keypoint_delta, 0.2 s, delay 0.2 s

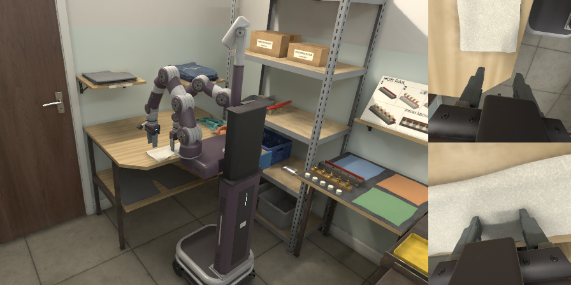R -188 924 1820, 0 100 0, 75 0 66, 66. L -321 823 1666, -1 100 0, 62 1 -78, 50. Base. Camera 1744, 3 43 90, 100 -6 0

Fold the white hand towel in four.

R500503500512501510488501489 L500500501499500499499500499 B500500500
